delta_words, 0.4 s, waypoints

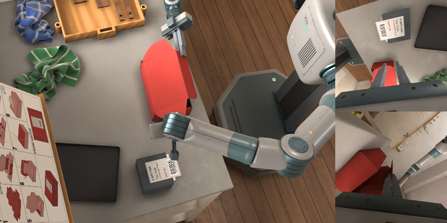R 224 1493 858, 12 -10 -99, 68 -71 16, 2. L 149 1423 520, -4 95 30, -98 3 -22, 32. Base. Camera 1616, 10 92 38, 99 -11 0

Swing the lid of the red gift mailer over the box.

R left 74 up 42 near 16 tipnear 5 tipleft 23 close 2 L near 1 tipaway 0 B500500500
